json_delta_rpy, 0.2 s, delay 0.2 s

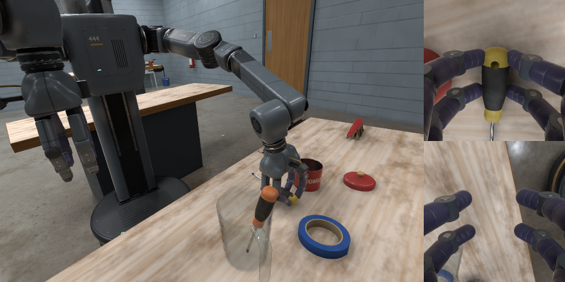R 662 -210 266, 0 0 -100, -100 7 0, 48, tips 22 -33 176, 22 33 176, -22 33 176, -22 -34 176. L 806 277 26, 8 27 -96, -9 -96 -27, 19, tips 22 20 175, 22 -18 174, -22 -22 175, -22 23 175. Camera 1136 -190 454, -78 49 -40, 56 82 -8

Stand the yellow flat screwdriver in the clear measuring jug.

{"left": {"position": {"x": 0.1, "y": -4.1, "z": 28.1}, "rotation": {"roll": 0.2, "pitch": -0.4, "yaw": -0.3}, "grip": 0.03}}
